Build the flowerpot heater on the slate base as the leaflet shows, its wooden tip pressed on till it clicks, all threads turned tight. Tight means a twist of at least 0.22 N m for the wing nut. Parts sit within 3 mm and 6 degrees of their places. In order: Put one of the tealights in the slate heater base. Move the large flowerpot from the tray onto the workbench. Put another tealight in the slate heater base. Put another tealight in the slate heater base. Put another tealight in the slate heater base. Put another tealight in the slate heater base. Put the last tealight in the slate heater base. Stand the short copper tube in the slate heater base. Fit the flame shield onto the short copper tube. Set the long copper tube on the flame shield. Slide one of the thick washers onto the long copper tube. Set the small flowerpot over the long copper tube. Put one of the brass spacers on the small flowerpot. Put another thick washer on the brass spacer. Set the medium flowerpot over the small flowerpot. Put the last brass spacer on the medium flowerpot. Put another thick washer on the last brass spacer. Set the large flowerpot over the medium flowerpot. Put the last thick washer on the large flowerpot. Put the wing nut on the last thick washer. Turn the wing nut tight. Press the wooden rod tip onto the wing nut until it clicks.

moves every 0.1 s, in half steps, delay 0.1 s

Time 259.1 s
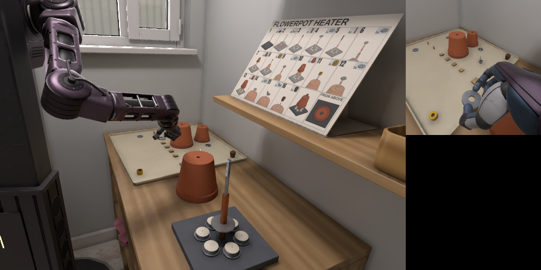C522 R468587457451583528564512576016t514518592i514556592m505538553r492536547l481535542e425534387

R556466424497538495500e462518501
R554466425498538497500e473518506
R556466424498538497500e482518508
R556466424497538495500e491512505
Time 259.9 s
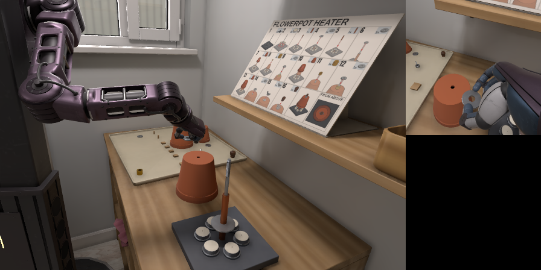C522 R494573424478586546595508531016t514518592i514556592m505538553r492536547l481535542e416537386

R538476417499538494500e501506506
R530480412499538494500e500504504
R524484408499538494500t498506496i502490496e498508505
R519486404499538494500e500508504
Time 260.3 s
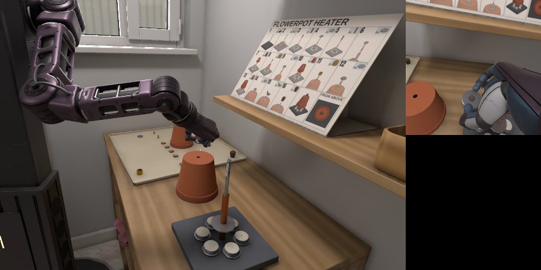C522 R503568406494587550600505504016t514518592i514556592m505538553r492536547l481535542e416537386

R515488404499538494500e502504503
R514488407499538494500e507506508
R510492421498532497500e510504506
R506494441499524498500
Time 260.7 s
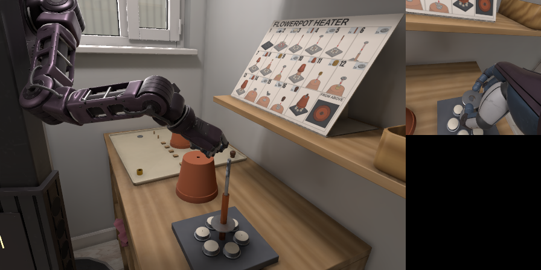C522 R507566385511587549597501476015t513519591i515556593m505538553r492536547l481535542e416538387

R504496466499514498500
Rt499504497i501491496
Rt499501497i501493497
R498498504t500500498r500500501l500500501
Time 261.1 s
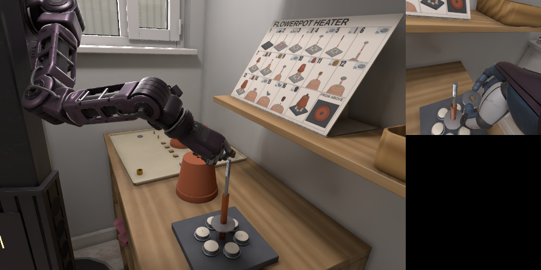C522 R509565376517586547594500465015t513519591i515556593m505538553r492536547l481535542e417538387

Rm500500501
Rl501499501
Rl501499501
R498498504
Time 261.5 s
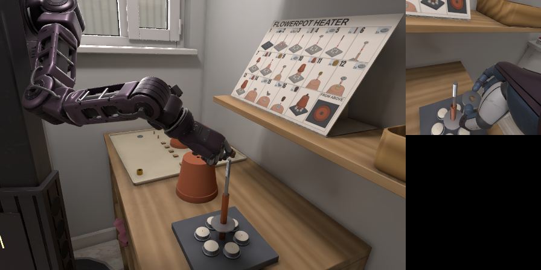C522 R509565377518587547594500465016t514517591i515555593m505538554r492536548l482535543e417538387

R496498505
hold
hold
hold
R510498510
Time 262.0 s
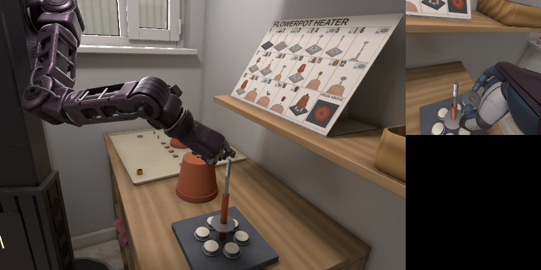C522 R509565377518587547594500465016t514517591i515555593m505538554r492536548l482534544e417538387

R526496522499500498500
R541496532
R547500538498500497500
R538506531
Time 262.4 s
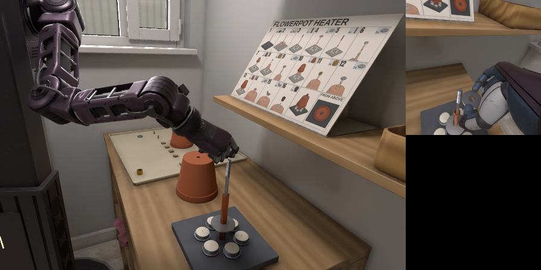C522 R514565380518587547594499465016t514517591i515555593m505538554r492536548l482534544e421538388

R520512519
R507510508
hold
hold
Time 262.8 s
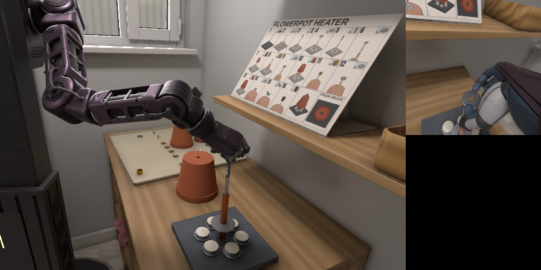C522 R520567384519587546594498465016t514517591i515555593m505538554r492536548l482534544e425539390

hold
R497500502497500499500
R495504503
R495506503497500499500
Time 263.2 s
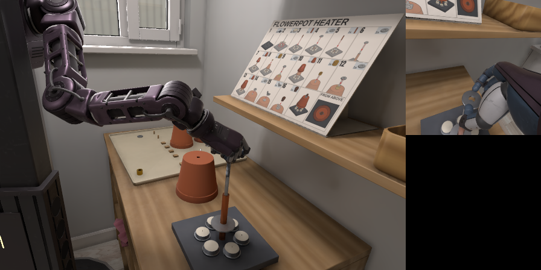C522 R520567384519587545594497466016t514517591i515555593m505538554r492536548l482534544e425539390

R497508502
R498510501
R499510503
R497498502
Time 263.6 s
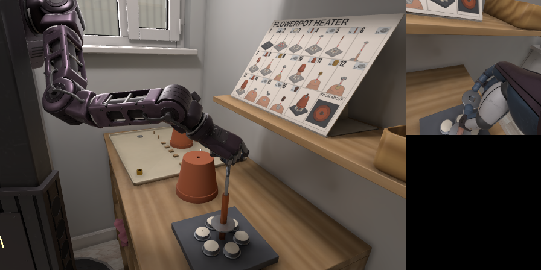C522 R520569384519587545594497465017t514517591i515555592m505538554r492536548l482534544e425540391

Rt499503499
hold
hold
hold
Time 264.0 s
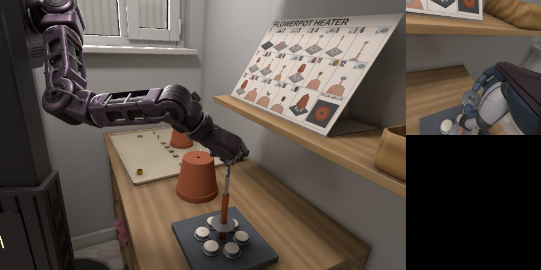C522 R520569384519587545594497466016t514517591i515555592m505538554r492536548l482534544e425540391

R499498503
Rm500500499l500501499
R499494503t500502498m500499500
R497486502l500500501
R497484502m500500501
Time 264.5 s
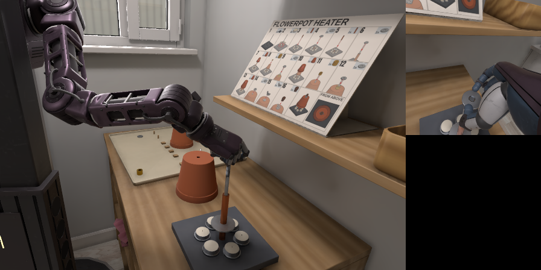C522 R520569384519587545594497466016t514518591i515555592m505538554r492536548l482535543e425539391

Rr500500501
hold
hold
hold
R499500503496500500500
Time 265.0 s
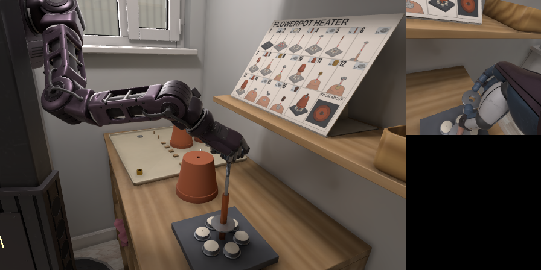C522 R520567384519587545594497465016t514517591i515555592m505537554r492536549l482535545e425539390

R499504503491500500500
R499506503
R498510504
R498510504
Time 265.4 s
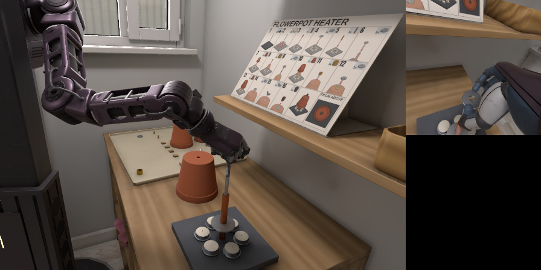C522 R520568384519589541594496466016t514517591i515555592m505537555r492536549l482535545e425539391

R497510502
R497510502
R497512502
R498510501
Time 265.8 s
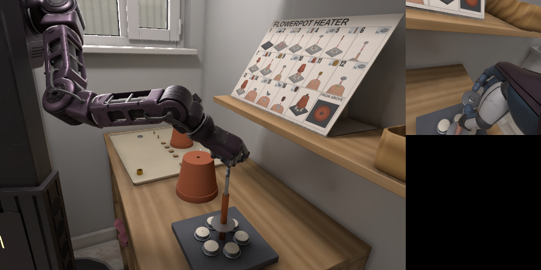C522 R520571384519589541594496466016t514518591i515555592m505537555r492536549l482535545e425540391

R498508501
hold
hold
hold
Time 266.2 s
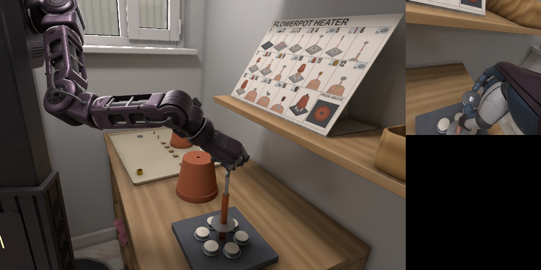C522 R520573384519589541594496466016t514517591i515555592m505537555r492536549l482535545e425540392

R497514502
R497534502
R497550502499500498500
R497556502
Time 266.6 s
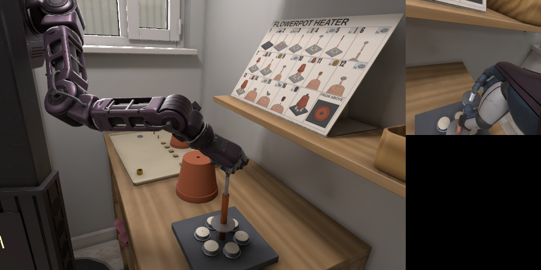C522 R520576384519589541594496466016t514518591i515555592m505537555r492536549l482535545e425541393

R497558502499502498500
R497556502501502497500t499503499
R497542502i501493497m500500499r500500499l500500499
R497526502499500498500t499504498i501492496
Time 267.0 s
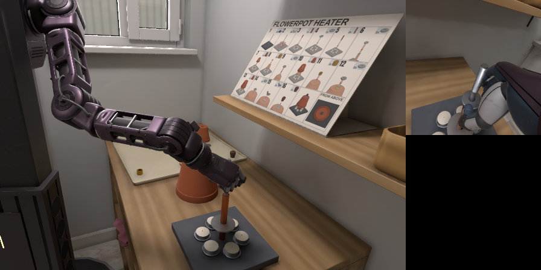C522 R520589384520589541594495465016t514518591i515555592m505537555r492536549l482535545e426545397

R497518502t500505498i501491496r500500498
R497514502t500502498i501493497m500500499l500501499
R497508502t499501498i501494497
Rm500500501r500500501l501500500
